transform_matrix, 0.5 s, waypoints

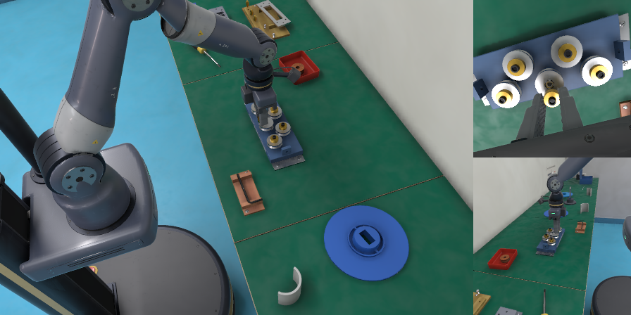R 502 123 70, 0 1 -100, 1 -100 -1, 21. Base. Camera 290 -576 844, 11 60 -79, 95 -30 -10
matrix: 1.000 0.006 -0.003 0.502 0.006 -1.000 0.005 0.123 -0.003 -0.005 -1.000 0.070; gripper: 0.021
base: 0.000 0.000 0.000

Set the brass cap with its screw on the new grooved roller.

matrix: 1.000 0.006 -0.003 0.502 0.006 -1.000 0.005 0.122 -0.003 -0.005 -1.000 0.055; gripper: 0.016
